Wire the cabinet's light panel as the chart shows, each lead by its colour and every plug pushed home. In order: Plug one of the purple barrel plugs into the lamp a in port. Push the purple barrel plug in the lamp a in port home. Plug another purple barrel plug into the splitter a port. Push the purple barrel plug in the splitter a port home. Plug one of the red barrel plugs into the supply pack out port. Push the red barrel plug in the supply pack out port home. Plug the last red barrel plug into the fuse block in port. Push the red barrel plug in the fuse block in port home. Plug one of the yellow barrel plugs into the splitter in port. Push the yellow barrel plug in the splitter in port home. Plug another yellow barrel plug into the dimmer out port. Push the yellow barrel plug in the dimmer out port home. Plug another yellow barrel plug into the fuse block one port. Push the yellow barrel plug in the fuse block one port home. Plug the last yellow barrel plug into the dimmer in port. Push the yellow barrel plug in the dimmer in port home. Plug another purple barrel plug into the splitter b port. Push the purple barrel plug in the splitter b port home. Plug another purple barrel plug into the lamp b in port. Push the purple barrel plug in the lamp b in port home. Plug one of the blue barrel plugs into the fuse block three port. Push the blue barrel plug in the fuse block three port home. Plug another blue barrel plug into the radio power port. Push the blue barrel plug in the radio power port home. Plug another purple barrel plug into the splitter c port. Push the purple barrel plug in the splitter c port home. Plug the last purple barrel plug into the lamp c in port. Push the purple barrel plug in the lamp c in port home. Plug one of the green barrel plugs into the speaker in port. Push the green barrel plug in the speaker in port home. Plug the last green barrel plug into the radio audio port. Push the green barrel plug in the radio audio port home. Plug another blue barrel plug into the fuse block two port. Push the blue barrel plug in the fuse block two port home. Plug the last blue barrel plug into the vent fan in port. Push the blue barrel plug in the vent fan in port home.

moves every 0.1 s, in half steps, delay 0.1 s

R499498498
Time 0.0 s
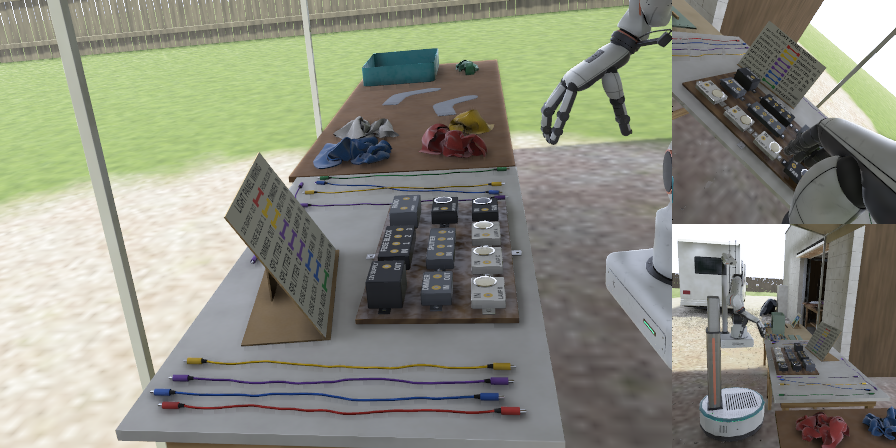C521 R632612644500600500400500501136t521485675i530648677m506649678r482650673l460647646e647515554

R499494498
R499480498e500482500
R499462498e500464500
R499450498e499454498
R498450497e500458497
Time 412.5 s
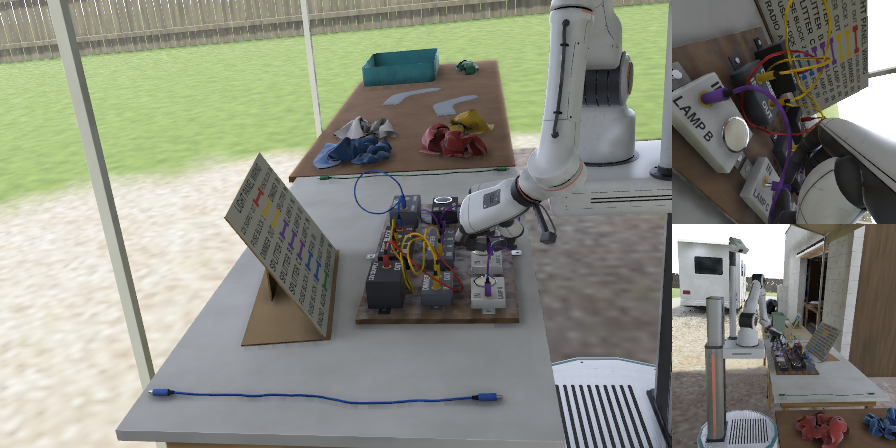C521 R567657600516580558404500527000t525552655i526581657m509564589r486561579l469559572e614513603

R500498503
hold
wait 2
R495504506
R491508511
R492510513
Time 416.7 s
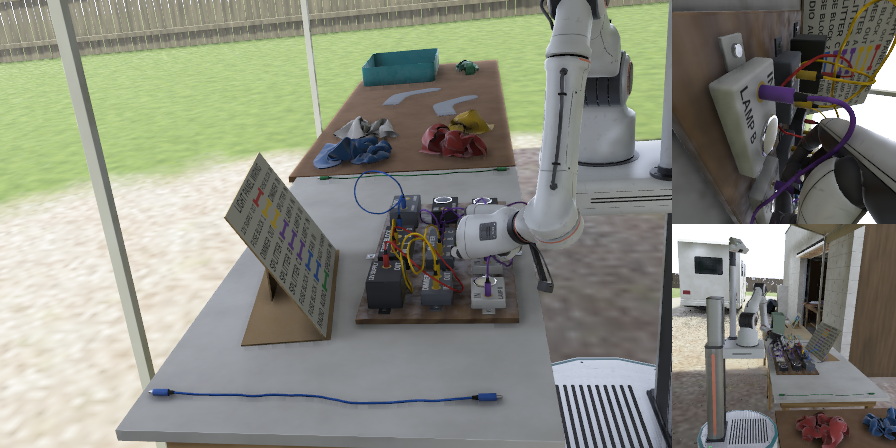C521 R566659600523554581404501527003t523550654i526585657m509564589r486561579l469559572e607530587

Rt501499500m500498512r500495507l501497508
R501492504i499500500m500498510r500498508l501498505
R500488507t501503500i500497500m499500509r500498509l501498509
R499490506t501505500i500495500r500500507l501499506
hold
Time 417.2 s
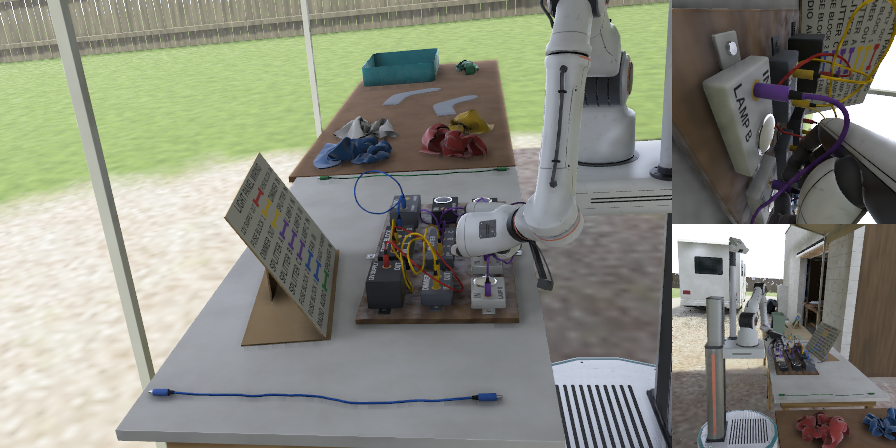C521 R565658601523554581404501527003t524548654i525585657m509561602r486557589l469556580e607529588

Rt500504500i500495500
Rt500501499i500497498m500501500
Rt501508496i502491495m500500496r500501496l500501497
Rt502514492i503485491m500500495r500500496l501500496
Rt502516492i503484491m500500495r500500496l501501496
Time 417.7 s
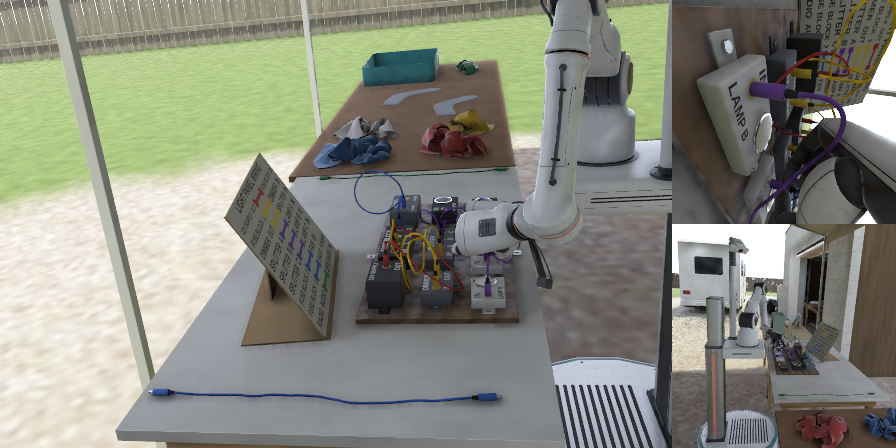C521 R565658601523554581404501527000t524552654i526581656m509562604r486557593l470556584e607528588

Rt502516492i503484491m500500495r500500496l501501496
Rm500500496r500500496
Rm500500496r500501496l501501497
Rm500500496r500501496l500501497
Rm500500496r500501496l500501497
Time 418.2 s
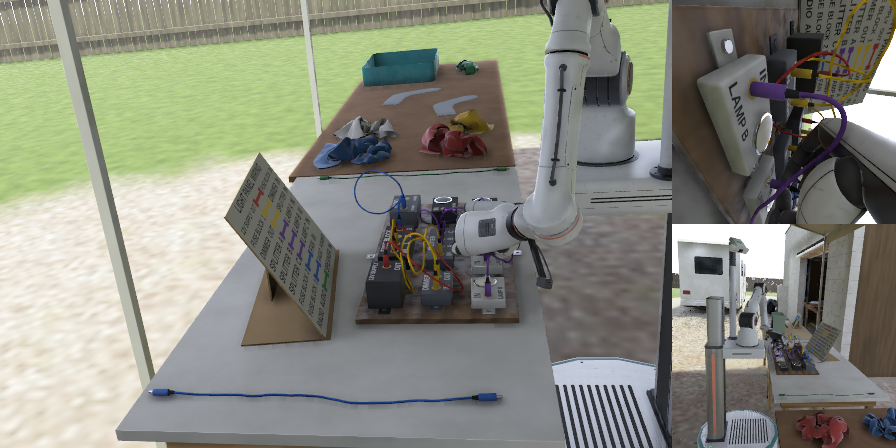C521 R565658601523554581404501527000t525553653i526580656m509562597r486557586l470557578e607529588

Rm500500496r500501496l500501497
R503500500m500501496r499501497l500501497
R506502501
R506504501m500502498r499502498l500501498
R504506502
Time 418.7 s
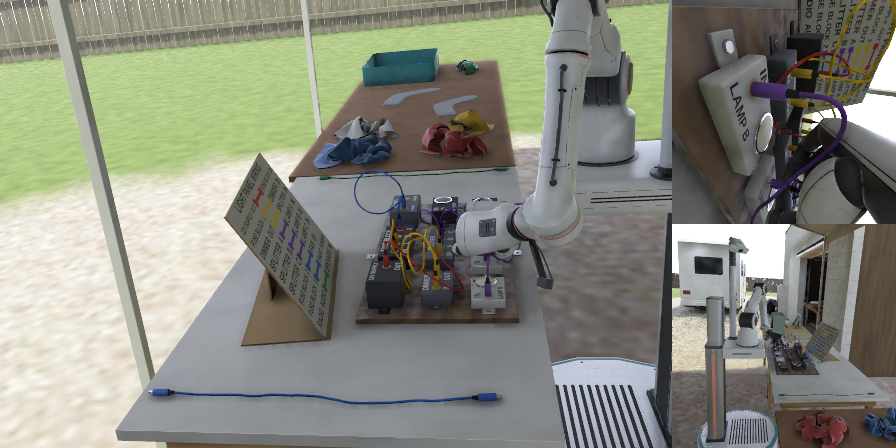C521 R566658601523554581404501527000t524553653i526580656m509563590r486559581l469559573e607529588

R505510504
R505512504
R505514504
R504516505
hold
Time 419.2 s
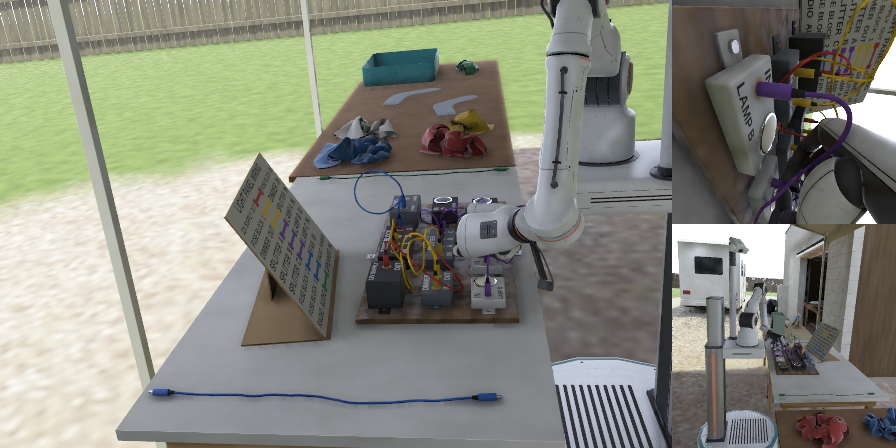C521 R566659601523555581404500527000t524554653i526580656m509564589r485560580l469560572e607530587

R505510504
hold
hold
hold
hold
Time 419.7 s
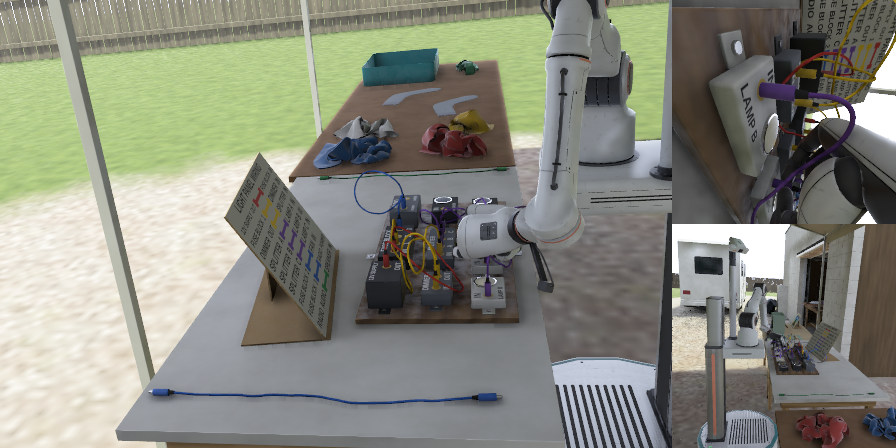C521 R566660601522555581404500527000t523554652i526581655m509564589r485560580l469560572e607530587

R502504503
R502502503t503511495i503487494
R504502502t501504498i501495498
Rt499500500i499500500
Rt499499500i499501500
R502502503t500498500i500501500
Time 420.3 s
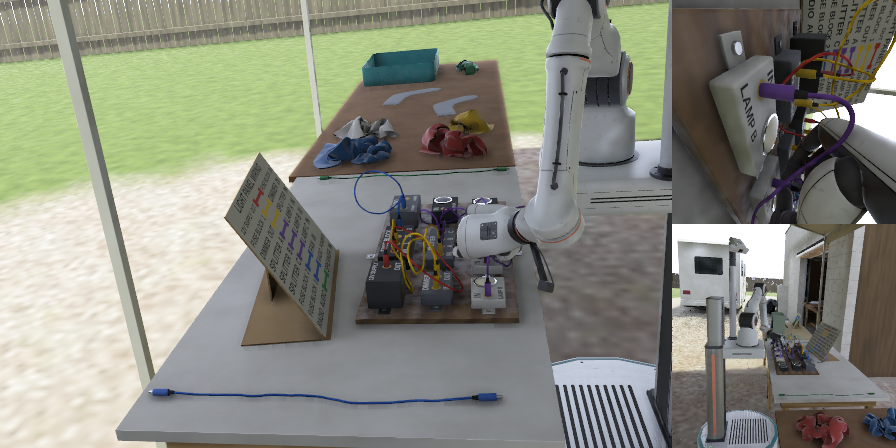C521 R566660601523555581404500527000t523553653i526583656m509564589r485560580l469560572e607530587

Rt500497499i500501499
Rt500496500i500502499
Ri500502499
Rt500499500i500502500
Rr501500500l499500500
R500498500t501497501i499503501m500498507r501499502l500498505
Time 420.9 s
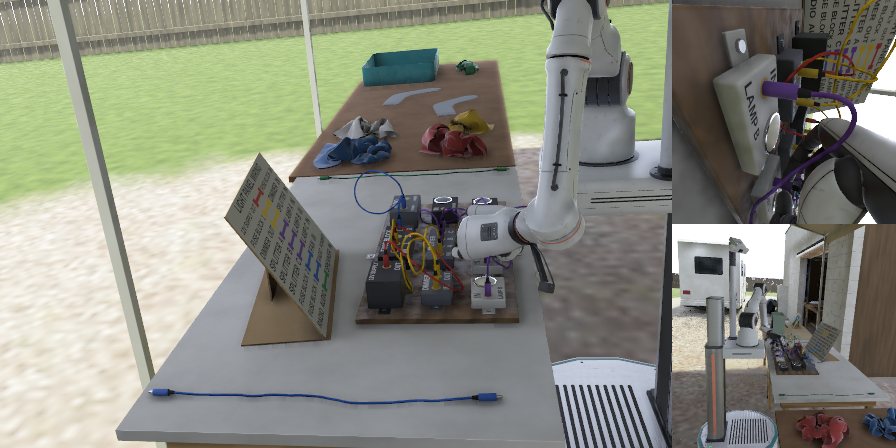C521 R566660601523554581404501527005t523549652i526586655m509564589r485560580l469560572e607530587

R498492494494500502500t501496502m500499508r501497509l500498504
R497484485488500504500t501496502m500500508r500499507l501497508
R494470475482498506500t501497501i500501500m500500508r499499505l501499503
R491456464475494506500i500501500m500500503r499500503l502497505
R490444463472488506500m500500503l501498504
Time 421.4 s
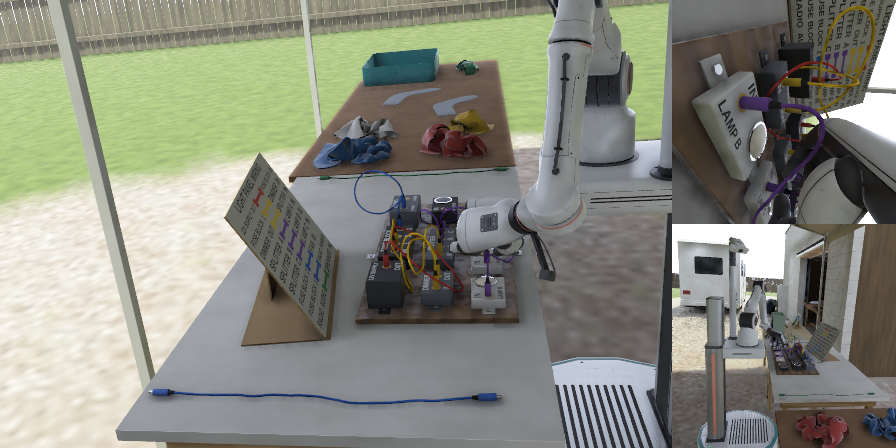C521 R565656596520563575403500525010t524545654i525589656m509562600r486558588l469557579e609525590

R493438470474482504500m500500503r500500503
R495434476474476504500m500500503r500500503
R495430484475472503500m500500503r500500503l501501502
R494430492475472503500m500500502
R488432501475474503500r500500502
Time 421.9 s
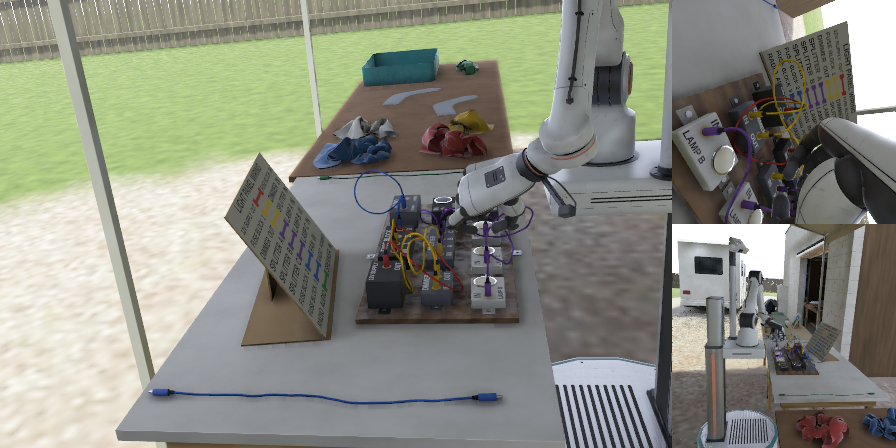C521 R562641588505579561400501507011t524544654i525590656m509562604r486558592l470555584e621507609

R478436524476480505500
R470444547478486504500
R463458572480490503500
R460468584481492504500
R453468584481496509500
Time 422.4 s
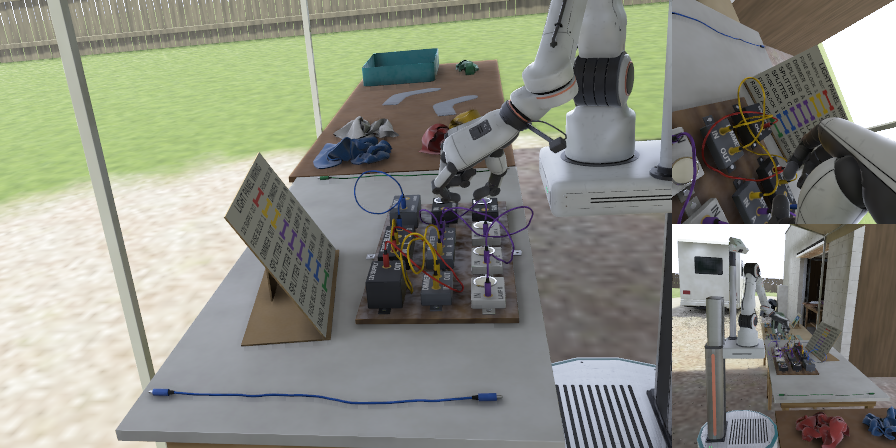C521 R554626598492591540401497488011t524544654i525590656m509562605r486558594l470555585e633495639

R448462578483500510500
R437450570482502513500
R432440562483502517500
R434440566486504518500
R438442575490506517500
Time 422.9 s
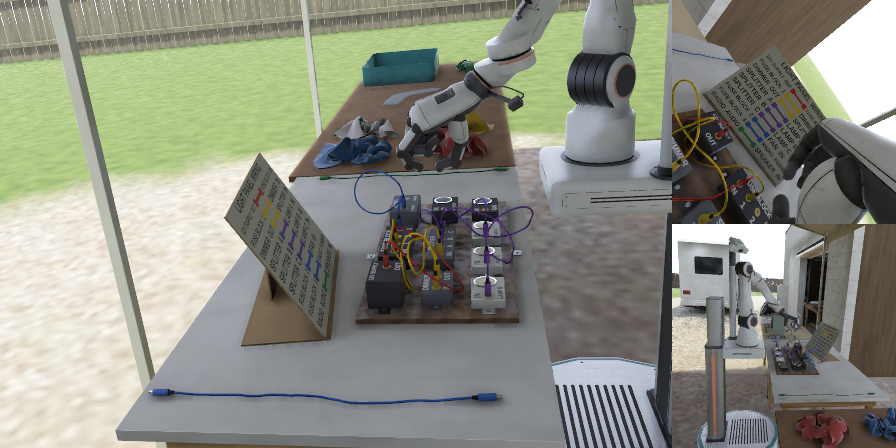C521 R537614616483596523402485489011t524544654i525590656m509562605r486558594l470555585e648495655

R443448588492506516500
R453458591495504514500
R464470590497502510500
R475480588498500507500
R485492578498498504500
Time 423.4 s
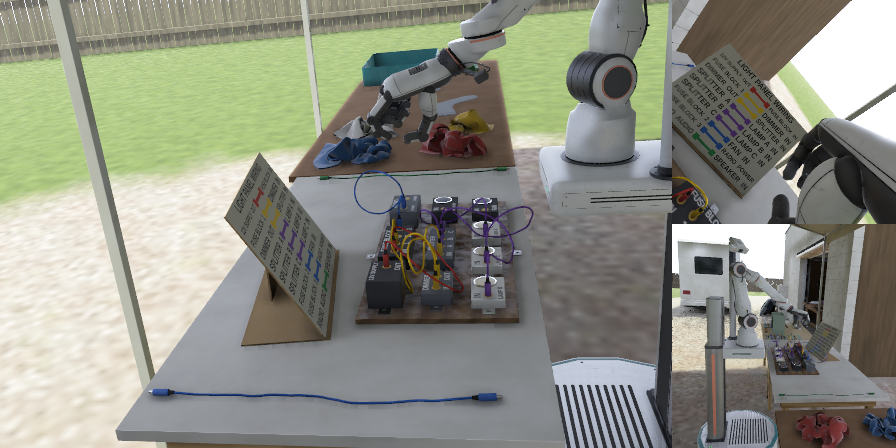C521 R524603638474595517404475492011t524544654i525590656m509562605r486558594l470555585e658497654

R491500566497496500500
R499506546499496498500
R501506529499498498500
R502502523498498501500
R501502522498498501500
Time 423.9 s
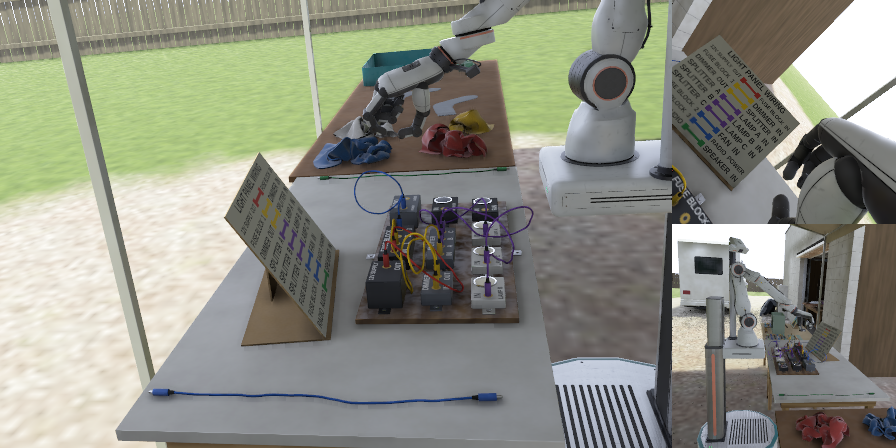C521 R523605651473596513404475489011t524544654i525590656m509562605r486558594l470555585e659496649

R506510525498496497500
R514522537497494492500
R518530549493494490500
R521534559492494489500
R518532569491494491500
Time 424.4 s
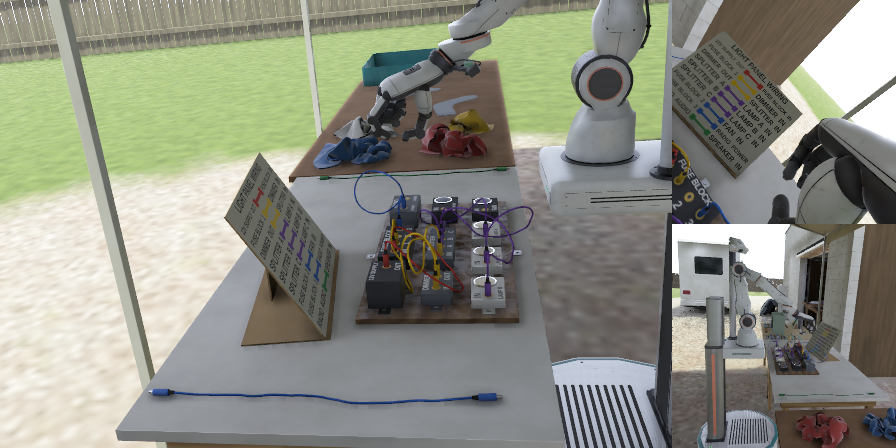C521 R526610660477597507403479485011t524544654i525590656m509562605r486558594l470555585e655496647

R512522581492496493500
R506510592494496495500
R502500598494496495500
R501496600495496496500
R503496602495492496500
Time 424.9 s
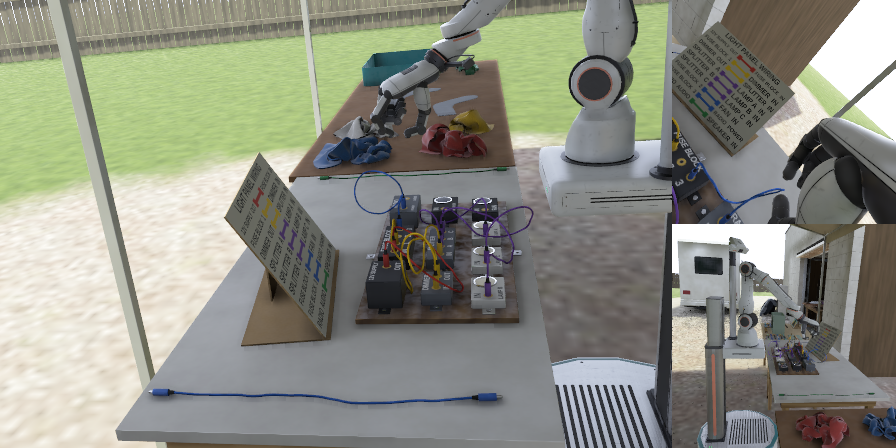C521 R528613683482598499403482482011t524544654i525590656m509562605r486558594l470555585e641495649

R508498603495490496500
R514500601495490496500
R519500600498488497500
R524504597496484495500
R528508596496482495500
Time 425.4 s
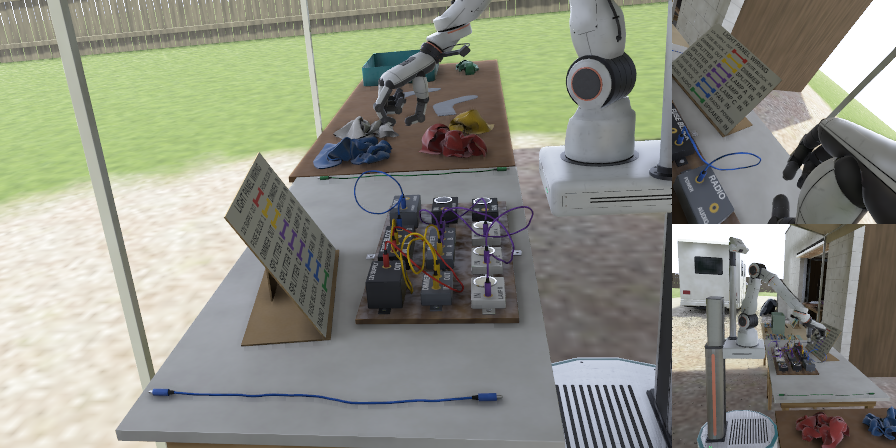C521 R532613710484598492406483472011t524544654i525590656m509562605r486558594l470555585e628497664

R534512594498480494500
R539514591497480492500
R544518584497478492500
R549522581499476491500
R552526578499474491500
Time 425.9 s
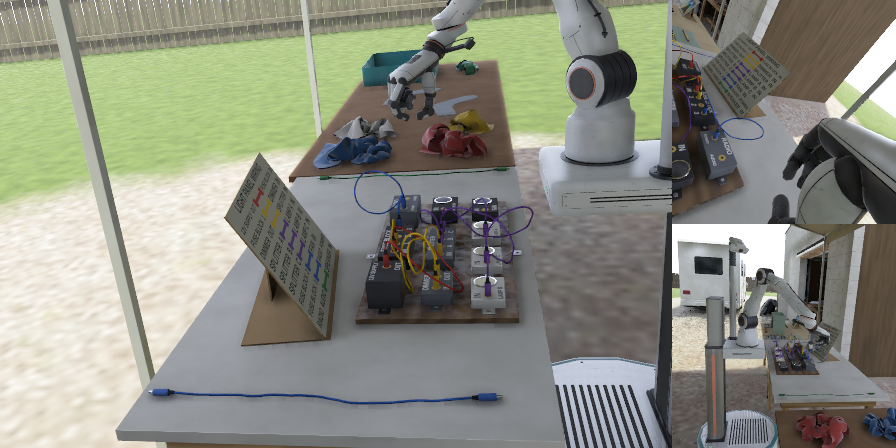C521 R542616733491599486412485456011t524544654i525590656m509562605r486558594l470555585e619505685

R556528573497472490500
R560532568498472487500
R562536564499470486500
R565538559499468486500
R567540555498466484500
